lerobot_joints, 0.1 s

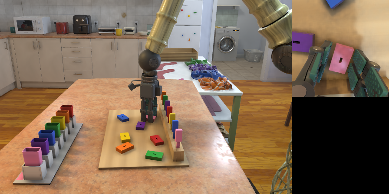R joints 157 30 -34 123 -26 -23 40, 469 -589 28, 0 0 -100, -85 -53 1, 43. Torso joints 648. Base. Camera 1112 126 454, -62 -71 -34, -76 66 1
{"j1.pos": 157.3, "j2.pos": 30.3, "j3.pos": -33.8, "j4.pos": 122.9, "j5.pos": -26.5, "j6.pos": -23.4, "j7.pos": 39.6, "grip.pos": 38, "t1.pos": 647.9, "forward.pos": 0.0, "left.pos": 0.0, "turn_left.pos": 0.0}

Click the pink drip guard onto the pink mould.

{"j1.pos": 157.4, "j2.pos": 30.3, "j3.pos": -33.8, "j4.pos": 122.9, "j5.pos": -26.5, "j6.pos": -23.5, "j7.pos": 39.5, "grip.pos": 3, "t1.pos": 647.9, "forward.pos": 0.0, "left.pos": 0.0, "turn_left.pos": 0.0}
